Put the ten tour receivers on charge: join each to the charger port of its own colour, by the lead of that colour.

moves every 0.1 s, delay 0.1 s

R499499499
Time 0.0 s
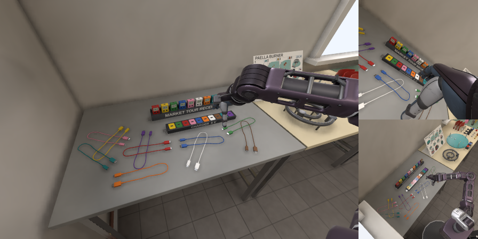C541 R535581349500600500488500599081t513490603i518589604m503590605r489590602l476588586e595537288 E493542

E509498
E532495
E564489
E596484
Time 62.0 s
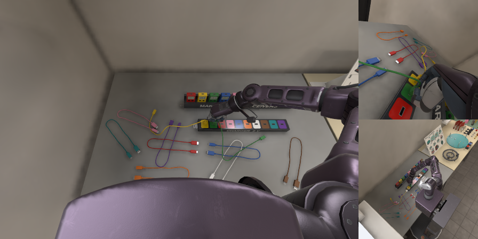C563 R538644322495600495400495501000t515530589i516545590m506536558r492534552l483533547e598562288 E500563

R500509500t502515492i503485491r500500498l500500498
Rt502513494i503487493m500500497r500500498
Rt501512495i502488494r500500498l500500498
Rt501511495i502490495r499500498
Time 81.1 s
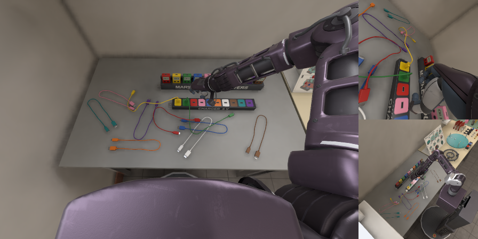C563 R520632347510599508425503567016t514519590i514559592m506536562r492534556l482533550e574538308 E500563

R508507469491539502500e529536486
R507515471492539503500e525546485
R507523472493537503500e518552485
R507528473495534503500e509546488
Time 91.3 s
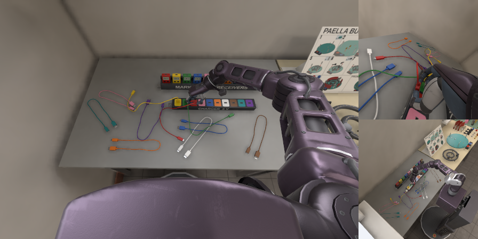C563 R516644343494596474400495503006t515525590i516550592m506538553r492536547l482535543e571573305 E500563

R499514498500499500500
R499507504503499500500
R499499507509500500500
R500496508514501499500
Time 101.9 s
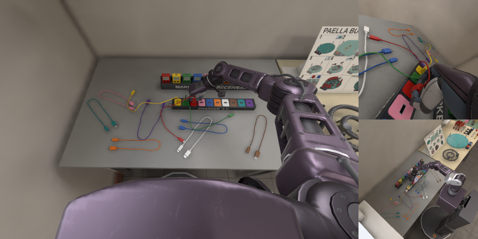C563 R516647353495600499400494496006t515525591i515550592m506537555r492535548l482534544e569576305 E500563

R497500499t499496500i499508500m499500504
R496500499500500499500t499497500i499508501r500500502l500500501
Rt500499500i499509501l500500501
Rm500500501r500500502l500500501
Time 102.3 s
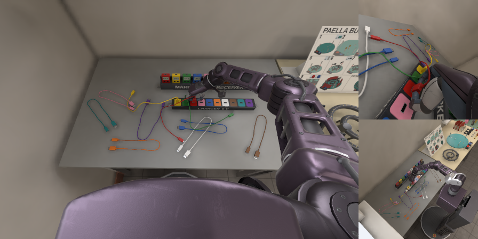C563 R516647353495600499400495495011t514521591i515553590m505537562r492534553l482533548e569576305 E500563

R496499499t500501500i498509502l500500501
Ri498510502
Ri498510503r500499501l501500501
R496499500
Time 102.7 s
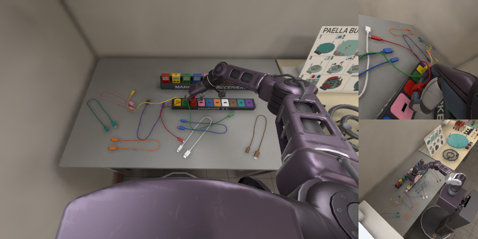C563 R516647353495600499400495495011t514522591i515555590m505537562r492534554l482533549e569576305 E500563

hold
R496499500i498509502
hold
Ri498509502
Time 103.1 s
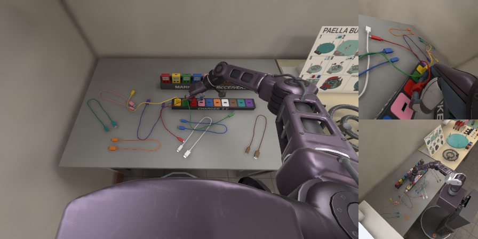C563 R517647353495600499400495495012t514522591i514556591m505537563r492534555l482533550e569576305 E500563

R496497500
R496495500
R496493499499502500500
R497492499498503500500
R497489499497504500500i499507501e503490502
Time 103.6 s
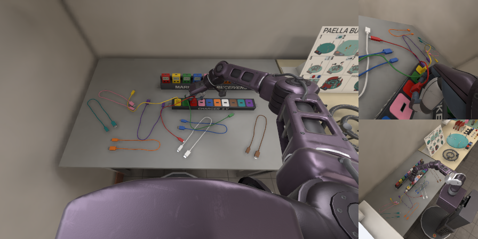C563 R517646353495600499400495496013t514522591i514558592m505537563r492534555l482533550e570575305 E500563

R498488499497504500500
R499491499498503500500i500501500
R500495499499502500500i500499500
Ri500497500
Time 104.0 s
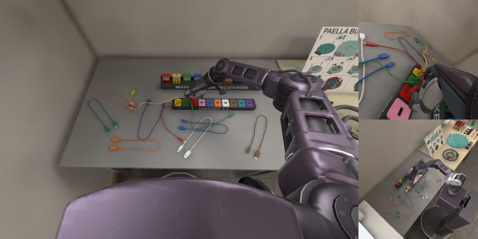C563 R517643352494600495400495501016t514522591i513564593m505537563r492534555l482533550e572572305 E500563

Ri500496499
Ri500496499
Ri500497499
Rt500499500i500498499
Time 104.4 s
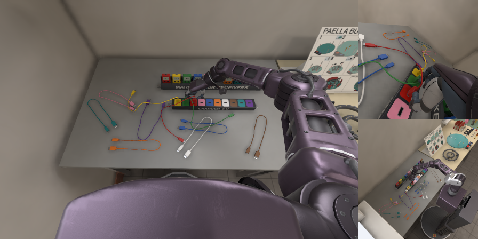C563 R517642352495600495400495502014t514522591i514560592m505537563r492534555l482533550e572572305 E500563

Rt501502500i501494499
R500500500t501503500
Rt500504500
Rt500503500i501495500
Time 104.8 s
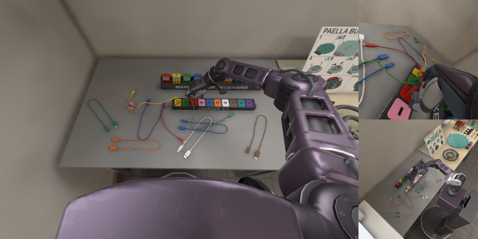C563 R517642352495600495400495502010t515523591i515555592m505537563r492534555l482533550e572572305 E500563

hold
Rt500497500i500495500
Rt500501499i500497499
Rt501510495i502491494m500500498r500500498l500500499
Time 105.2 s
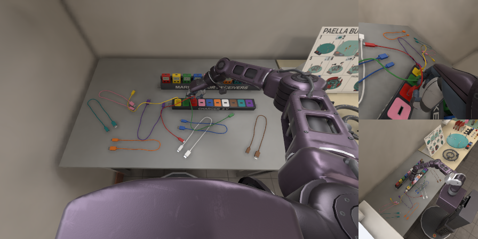C563 R517642353494600495400495502005t515526591i515550592m505537563r492534555l482533550e572572305 E500563

Rt500504500i500499500m500499500r499500500l500499500
Rt500502501m500500501r500500501
Rt500501500i499499501m500500501r500500501
Rt501511494i502489494m500500498r500501498l500501498
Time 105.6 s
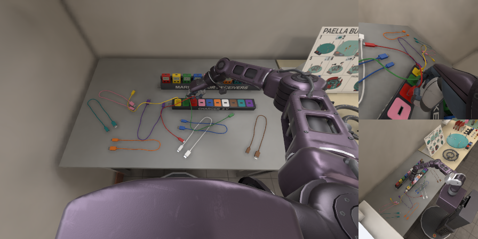C563 R517642352494600495400495502000t515530590i516547591m505536562r492533555l482532550e572572305 E500563

Rt502519488i504482487r500500497l501500498
Rt500503499i500498499m500501500r500501500l500501500
Rt500504499i500497499m500500499r500500499l500500499
R499500499t500505498i501496498m500500497r500501498
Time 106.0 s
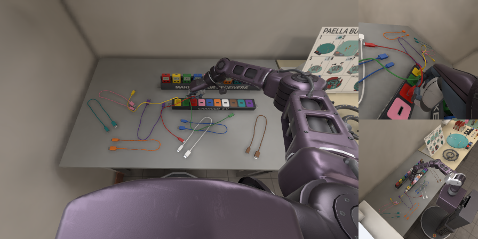C563 R517642353494600495400495502000t515532589i516545591m505536561r492534553l482533548e572572305 E500563

R499501499i501495498m500500497l500500498
R499504499t500504499i500496499m500500497r500500498l501501498
R499505499t500503499i500497499m500500497r500500498
R499507499t500502500r500500498l500501498
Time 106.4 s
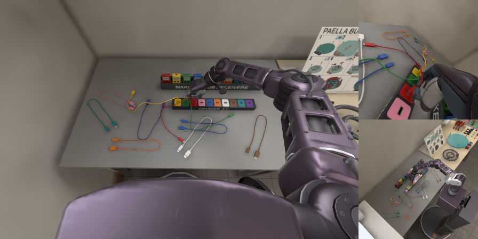C563 R517642353494600495400494502000t515532589i516546591m505537558r492535551l482533547e572572305 E500563

R499507499i500498499
R498507498t500501500
R499508498i500499500m500500501r500500501l500499501
R499510499i500498500m500500502
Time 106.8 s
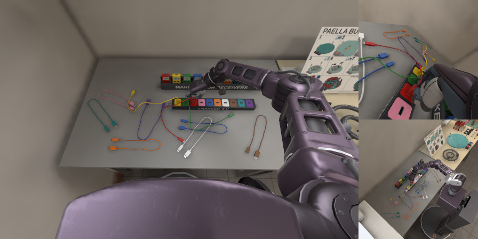C563 R517644353494600495400494502000t514531589i516546591m505537556r492535550l482534545e571573306 E500563

Rt501504499i501496499m500500501l500500501
Rt501507498i501494498m500501499r500501499l500501499
Rt501509497i501492497m500500498r500500498
Ri501491496m500500498r500500498l500501498
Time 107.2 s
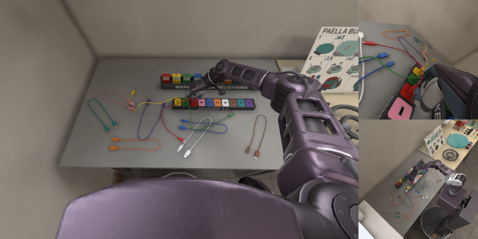C563 R517644353494600495400494502000t515531589i516546590m505537557r492535550l482534546e571574306 E500563

Rm500500498r500501498
R499509499l500501498
R499508499i498493497m500501498
R499508499
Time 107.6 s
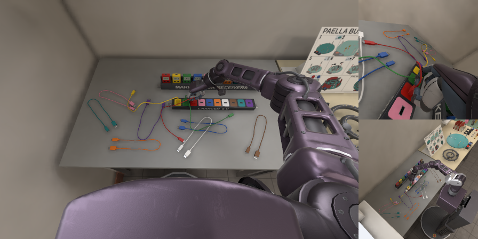C563 R516645353494600495400494502000t515531589i521545591m505537554r492536548l481535543e570574306 E500563

R499509498t501507498i496494498r499500499
R499509497
Rt503506498i498494497
R499510499
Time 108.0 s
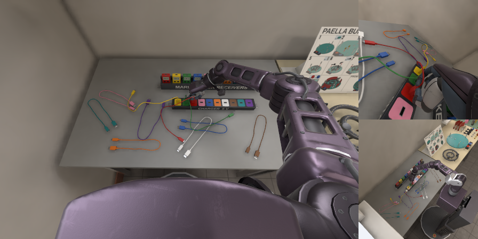C563 R516645353494600495400494502000t512531589i517546591m505538553r491536547l481536543e570574306 E500563

hold
Rt504509498i502493497
Rt504512496i502490495
R500509499t504513495i502489494
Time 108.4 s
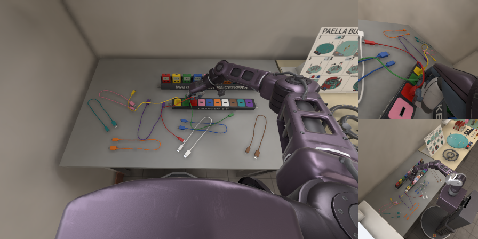C563 R516645353494600496400494502000t512531588i516546590m505538553r491536547l481536543e570574306 E500563

hold
hold
R500505499
R500501499t503508498i501494497m500500502r500500501l501499502
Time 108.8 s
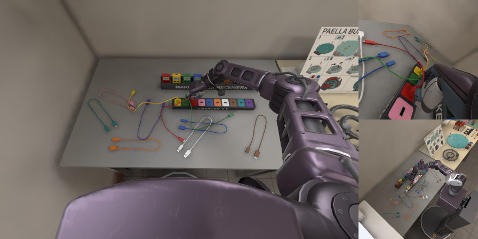C563 R516645353494600495400494502000t512531588i516546590m505538553r491536547l481536543e570574306 E500563

R500500499t503498501i500503500m500499503r500499503
R499499499t502491503i498510501m500499508r500498507l501498506
R499498499t502490502i498512501m500499505r500499504l500499503
R499496499t501489502i498511501
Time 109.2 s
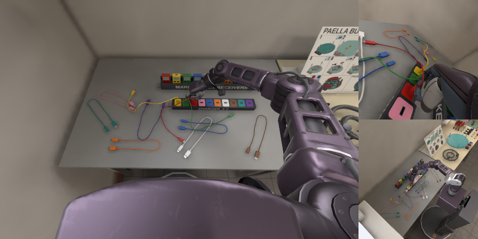C563 R516645352495600495400495502000t514530589i515549590m505537556r491535550l482534545e571574305 E500563

R499495499t501492501i499507500m500500503r500500502l500500501
R499493500t500498500i499505500
R499486500t500501500
R499478500t500502500i500501501r500500502l500500501
